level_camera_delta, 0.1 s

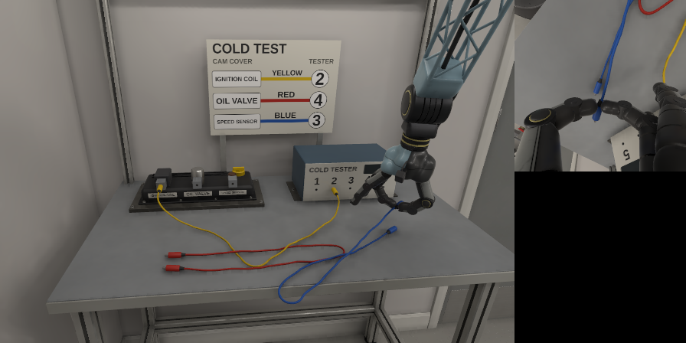R 363 420 766, -2 99 13, -80 -9 59, 4, tips 0 -17 157, 30 98 175, 0 11 159, -30 94 177. Camera 498, 0 39 92, 100 -1 0

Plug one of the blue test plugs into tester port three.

R479497534505467507496t500516491i500498501m500477485r500500500
